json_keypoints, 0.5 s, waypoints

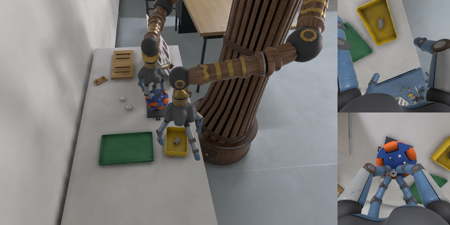R 660 -139 132, 1 0 -100, 92 40 0, 27, tips 0 -23 179, 23 0 178, 0 23 179, -23 0 179. L 791 177 184, 7 15 -99, -92 39 -1, 148, tips 0 84 179, 146 0 158, 0 -84 179, -146 0 157. Base. Camera 1259 535 991, -49 -45 -75, -69 72 2
{"right": {"points": [659.1, -138.1, 251.8, 638.3, -147.8, 131.7, 681.1, -129.4, 131.8], "thumb": [0.0, -23.1, 178.9], "index": [23.0, 0.3, 178.4], "middle": [-0.1, 23.1, 178.6], "ring": [-22.8, -0.1, 178.6]}, "left": {"points": [782.1, 159.4, 301.9, 713.3, 210.3, 182.9, 868.0, 144.6, 184.2], "thumb": [0.0, 84.0, 179.2], "index": [145.7, 0.0, 157.8], "middle": [0.1, -83.7, 178.6], "ring": [-146.1, 0.0, 157.5]}, "base": [0.0, 0.0, 0.000]}

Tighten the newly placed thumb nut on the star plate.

{"right": {"points": [659.6, -139.4, 252.2, 658.0, -161.9, 132.1, 661.9, -116.4, 132.3], "thumb": [0.0, -22.3, 178.3], "index": [23.3, 0.4, 178.4], "middle": [-0.2, 23.3, 178.6], "ring": [-22.9, -0.2, 178.6]}, "left": {"points": [782.7, 159.9, 301.7, 713.2, 210.8, 182.8, 868.9, 144.5, 183.8], "thumb": [0.0, 84.1, 179.2], "index": [146.3, 0.0, 157.7], "middle": [0.1, -83.3, 178.6], "ring": [-145.9, 0.0, 158.2]}, "base": [0.1, 0.0, 0.000]}
